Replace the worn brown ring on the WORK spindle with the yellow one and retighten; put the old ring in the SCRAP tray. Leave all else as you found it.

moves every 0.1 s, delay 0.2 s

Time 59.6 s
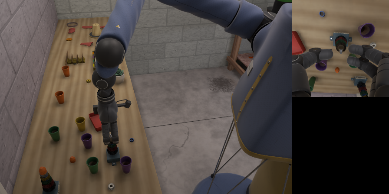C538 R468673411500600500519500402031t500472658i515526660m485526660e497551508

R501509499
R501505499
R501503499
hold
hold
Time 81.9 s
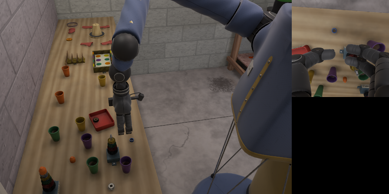C538 R481679427500600500519500402020t500478658i515520660m485520660e501550524

R511535511t500502500e496523510
R507525507
R504514503i500499500m500499500
R502505500i500500501m500500501
hold
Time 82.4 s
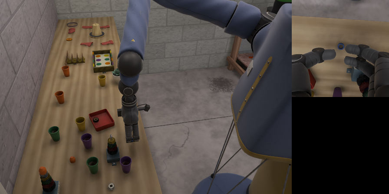C538 R486696433501600500519500402018t500479658i515519660m485519660e499560528

R501499499
R501499499500501500500
hold
hold
R501502499
R501505499
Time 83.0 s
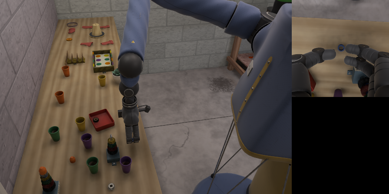C538 R486696433501600500518500402018t500479658i515519661m485520660e499560528

R500510499
R500513500
R501512500
R501508499
hold
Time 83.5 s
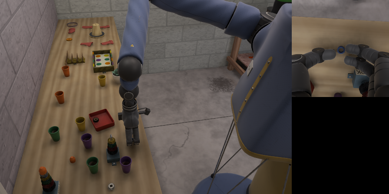C538 R486701433501600500519500402018t500479658i515519661m485520660e498565527

hold
Rt500504501i500495500m500495500
hold
Rt500505500i500494499m500494499
Rt500504500i500494500m500494500
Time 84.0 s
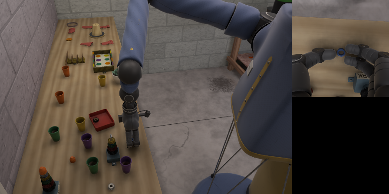C538 R486703433501600500519500402014t500481659i515517661m485518661e498566527

Rt500504500i500495500m500495500
Rt500498500i500500499m500495500
Rt500498499i500501499m500494499
Rt500502498i500497498m500499499
Rm500500499
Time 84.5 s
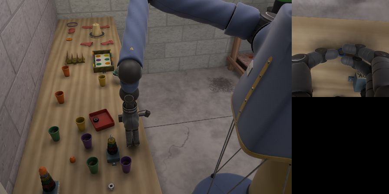C538 R486703433501600500519500402006t500483659i515513660m485511661e498566527

hold
hold
hold
hold
R501500500
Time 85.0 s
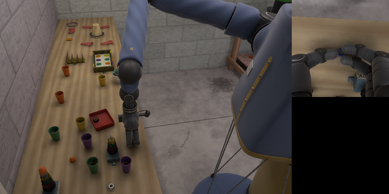C538 R486703433501600500519500402005t500484659i515513660m485511660e498566527

R501501500m500499499
hold
R500500499t500503499i500497499
hold
R501499499
R501496499
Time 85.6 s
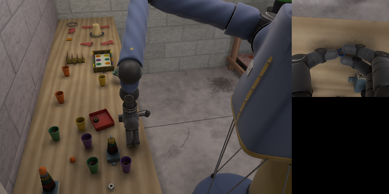C538 R486703434501600500519500402005t500484658i515513660m485511659e498566527

R501492499
R499483497e503486499
R497473495e504480497
R494463491
R491457487
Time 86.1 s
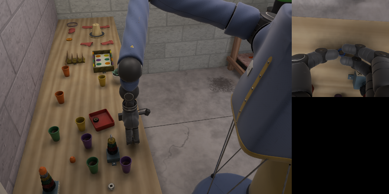C538 R486698433500600500518500402004t500485658i515512660m485510659e499560527

R488453483
R486453481m500499500e506470485
R483458477i500496499e504473479
R480465472e500483475
R478478471i500497499
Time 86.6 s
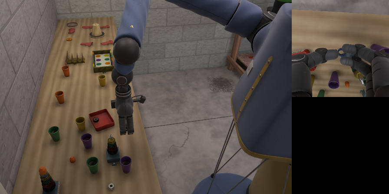C538 R479674425500600500519500402004t500485658i515512660m485510659e502545521

R479488473i500497498
R484495479
R490498487500500501500
R496499493
hold
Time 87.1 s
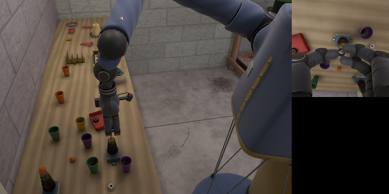C538 R468666412501600500519500402004t500485659i515512661m485510659e500543508

hold
hold
R501501499501500499500
R501503499503500496500
R500504498504500493500e497501480
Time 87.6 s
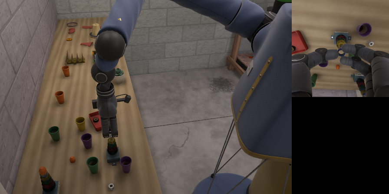C538 R468666411500600500519500402004t500485659i515512661m485510659e500543507

R501504497504500492500e498497476
R501503498503500494500e500494480
R501504499
R501504500501500500500e500498493
R501504500e500499495
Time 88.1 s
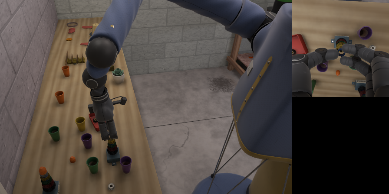C538 R468668411511599506519503402004t500485659i515512661m485510659e500541498

R501504499
R500505499
R500504499
R501504499
R501504499
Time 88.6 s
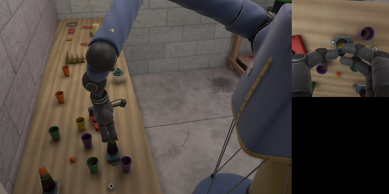C538 R468671411511599506519504402004t500485659i515512661m485510659e499542497

R501504499
R501504499
R501504499
R501504499
R501504499
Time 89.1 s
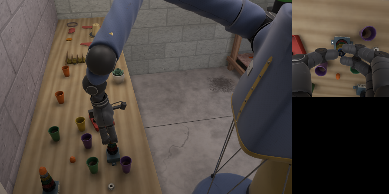C538 R468674411511599506519504402004t500485659i515512661m485510659e499544497

R501503499t500501499i500498498m500501500
Rt500499500i500502499m500504501
Rt500496500i500506499m500508501
Rt500495500i500507500m500509501
Rm500507500
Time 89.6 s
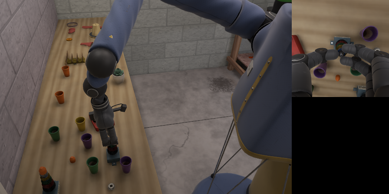C538 R468676411511599506519504402005t500484658i515513660m485511659e498545497

hold
Rt500499500
hold
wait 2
R501494499
R501488499
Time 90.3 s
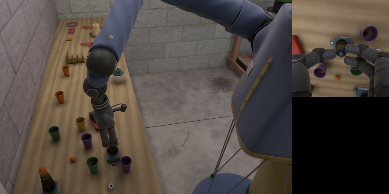C538 R468676411511599506519504402017t500479658i515519660m485520660e498545497

R501479497
R501474493t500496500i500504500m500504500e506485495
R502476484500500501500e505486489
R502484474499500501500e501494482
R502501465499500502500
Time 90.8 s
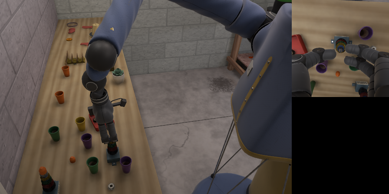C538 R468667409511599506519504402021t500478658i515521660m485521660e501538495

R503517459499500503500
R504529456498500503500
R503533458498500503500
R503537462498500504500e492528469
R504539466498500504500e493528472
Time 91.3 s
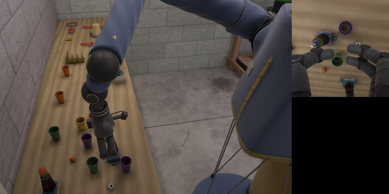C538 R469673389507600504519502402025t500476658i515523660m485523660e497547479

R503538475498500504500e493528481
R502534484498500504500e494525489
R501526493e495520497
R501516499e497512501
R501507500499500501500
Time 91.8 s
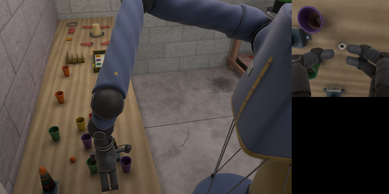C538 R470694375501600501518501402025t500476658i515523660m485523660e494560468

hold
hold
hold
hold
R501499501
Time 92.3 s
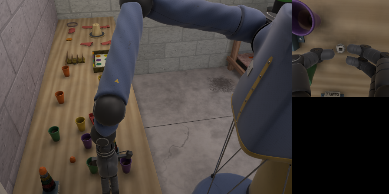C538 R470697375500600500518500402025t500476658i515523660m485523660e494561468

hold
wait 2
R501501500
R501505500
R501510500
R500513500
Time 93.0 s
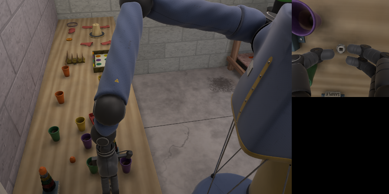C538 R470697375500600500518500402025t500476658i515523660m485523660e494562468

R500511499
R501507499
R501503500
R501500500
Rt500506500i500496500m500496500
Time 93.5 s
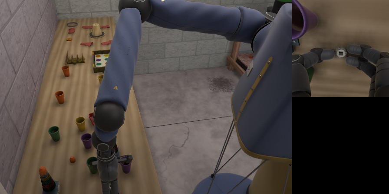C538 R470703375500600500518500402025t500476658i515523660m485523660e493566468

Rt500507500i500495500m500495500
Ri500495500
Rt500499500i500500501m500495500
Ri500499500m500499500
Rt500501498i500498499m500499499
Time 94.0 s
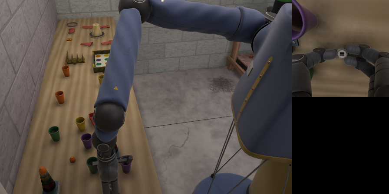C538 R470703375500600500518500402017t500480659i515520660m485519660e493566468

Rt500504497i500496498m500499498
Rt500503498i500498499m500499499
Rt500503499i500497499
hold
Rm500498500
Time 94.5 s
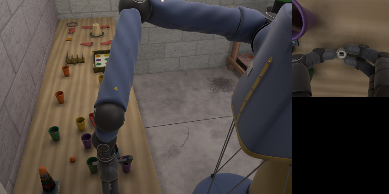C538 R470703375500600500518500402016t500480657i515520660m485519659e493566468

hold
hold
R501496500t500503499m500498499
R501492500
R501485502i500496499
R501477505m500497499
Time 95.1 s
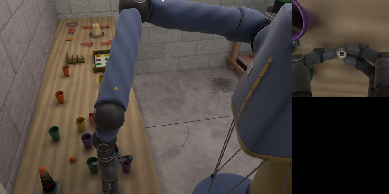C538 R470702375500600500518500402016t500480658i515520660m485519660e493565468

R500469510e504478514
R499462515e505474519
R499458520t500504499i500496498e506472524
R500457525e508470528
R499457527
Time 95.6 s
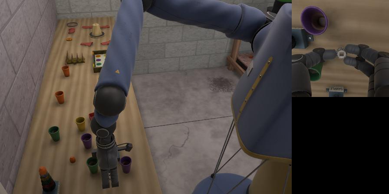C538 R470687380500600500518500402016t500480658i515519660m485518660e496552477

R499462529
R499471534
R499479538e508485536
R499488537e507490533
R499494532e505495529
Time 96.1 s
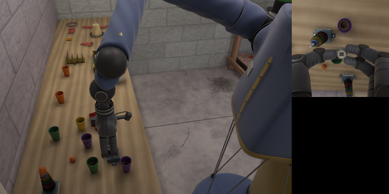C538 R469667397500600500518500402016t500480658i515519660m485518660e500539496

R499498523e503498520
R500500513
R500500505
hold
hold
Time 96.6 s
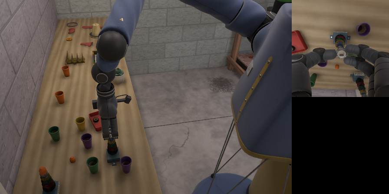C538 R468665411500600500519500402016t500480658i515519660m485518660e502537505

hold
hold
hold
R501499498
hold
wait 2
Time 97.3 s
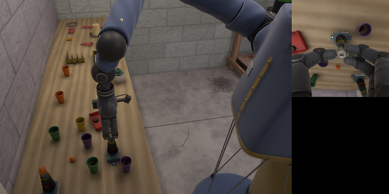C538 R468665411500600500518500402016t500480658i515519660m485518660e502537505

R501501499
R501503499
R501506500
R501508500500501500500
R501510499
R501510499
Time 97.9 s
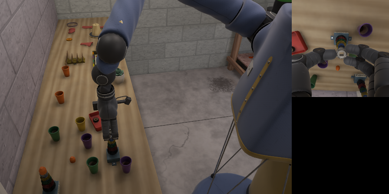C538 R468668411500600500518500402016t500480658i515519660m485518660e501539505

R501510499
R501509499
R501507499
R501504499t500503500
R501502499t500501500i500499500m500499500
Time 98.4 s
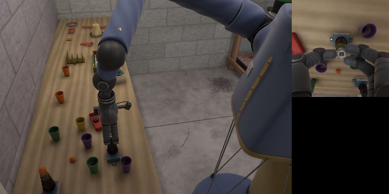C538 R468674411500600500518500402016t500480658i515519660m485519660e500543505

Rt500499500i500501500m500501500
Rt500498499i500502500m500502500
R502499499t500497500i500504500m500504500
Rt500497500
hold
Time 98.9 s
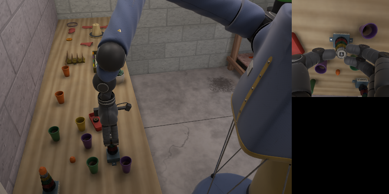C538 R468675411500600500518500402020t500478658i515521660m485520660e499544505

R500499499t500498500
Rm500501500
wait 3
R501494499
R501488499
R501478499e506486502
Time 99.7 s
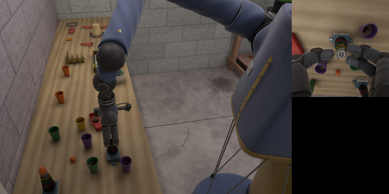C538 R468675411500600500518500402025t500475658i515523661m485523660e500543505

R500470499500498500500t500501500i500499499m500499499e508481502
R497468498500485500500t500503499i500498499m500498499e510478499
R493473498500471500500t500501500i500499500m500499500e510477493
R486483497501463500500t500501500i500498500m500499500e508481487
R480492495501459500500t500503499i500497499m500497499e505486483
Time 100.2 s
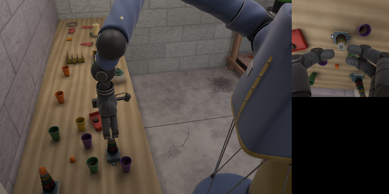C538 R467661411500600500533500406023t500477658i515522660m485522660e505532504

R477500494500456500500t500500501i500499500m500499500e506484475
R475504495500456500500e505486472
R473506495500456500500t500498501m500501501e502493473
R472509495500456500500i500501500e500498473
R473511495500455501500e499500471
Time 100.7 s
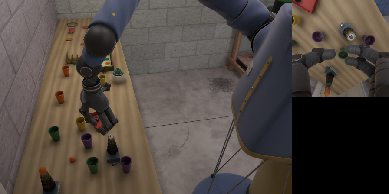C538 R455660409501600500591500458020t500478659i515521660m485521660e508524491

R474514495500454501500e499502471
R475517495500453501500e498505470
R475519495500451501500e498508468
R475519495499451500500e498510467
R477521495499450500500
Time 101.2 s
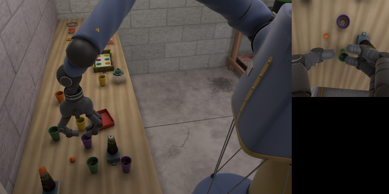C538 R440668406501600500590499544022t500477659i515522660m485521660e508525474

R479523495500449501500
R484526496500450501500
R491527497499453501500e494518482
R496526499499457501500e490521496
R499526501500461501500e488524502
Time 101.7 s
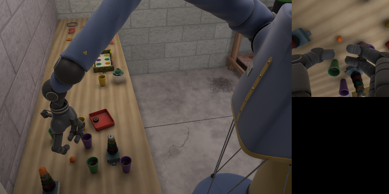C538 R428681404501600501516499599022t500477659i515522660m485521660e507531458

R501524500500468500500e488524503
R501517499500483500500e491519504
R501509500500495501500e493514505
R502503500e496508504
Re498505501
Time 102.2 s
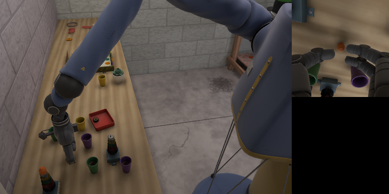C538 R427694404500600500463500593022t500477659i515522660m485521660e503540459

hold
hold
R501501499
R501504499e494511505
R501508499e491517509
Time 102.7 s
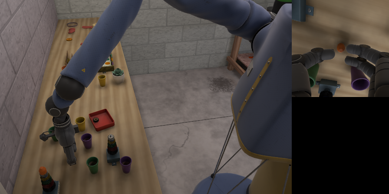C538 R427694404500600500463500593022t500477659i515522660m485521660e502541460

R501511501e490521510
R501513500e490523510
R501512500e490523510
R501509499e492520507
R501505499500500500500e495514504
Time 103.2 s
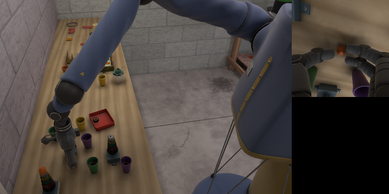C538 R427700404500600500463500593022t500477659i515522660m485521660e498550466

Re497509502
R501499500
hold
Rt500505500i500496500m500496500
Rt500506500i500495500m500495500
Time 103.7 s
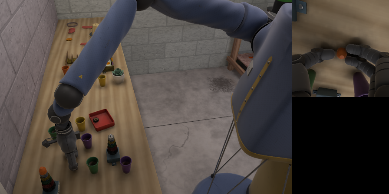C538 R427703404500600500463500593022t500477659i515522660m485521660e497553467

Rm500495500
Rt500504500i500495500m500495500
Rt500498500i500501500m500495500
Rt500499499i500499499m500499499
Rt500501498i500498499m500499499
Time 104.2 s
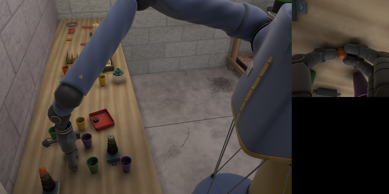C538 R427703404500600500463500593013t500481660i515518661m485516661e497553467

Rt500504497m500499498
Rt500502499m500500499
Rt500502499m500499499
Ri500498499
Rt500502499
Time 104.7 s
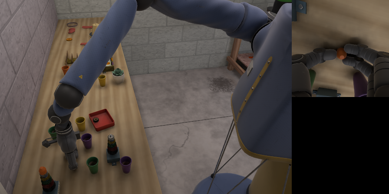C538 R427703404500600500463500593013t500481658i515517660m485516660e497553467

Rt500503499m500498499
Ri500497499
hold
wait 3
R501496500m500497499
R501491500e498504506
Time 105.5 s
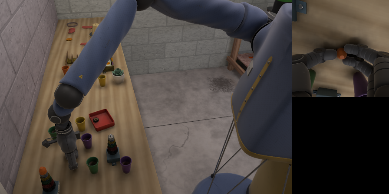C538 R427703404500600500463500593012t500482658i515517660m485516660e497553467

R501482500i500497498e498502511
R502475501500499500500e499498512
R507467500500492500500e501492515
R513462501500483500500e503487520
R522461503500476500500e504484523
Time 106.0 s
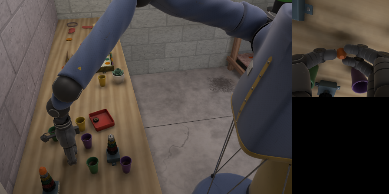C538 R428692404500600500458500591011t500482658i515517659m485515660e497549474

R531463505501472499500t500503499i500496498e509475520
R539467506501470499500t500504499m500497499
R545469506501470499500
R547473506501470499500
R547477506500470499500
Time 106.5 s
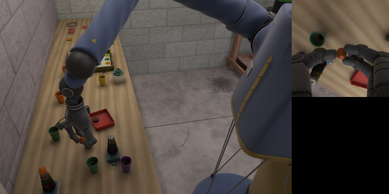C538 R446673407499600500419499558011t500482658i515517659m485515660e504532486

R542483506500470498500
R537489505501471498500e518471497
R526495503501475499500e514478492
R516499501500480499500e515478483
R509500500500488499500e513482481
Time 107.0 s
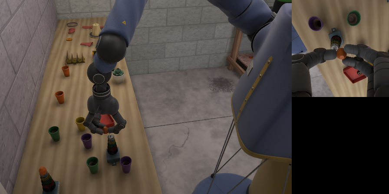C538 R466665410499600500400499508011t500482658i515517659m485515660e514514488

R504499500500495499500e506493490
hold
hold
Ri500495498m500496499
R501500498500501500500t500505497i500494497m500495498
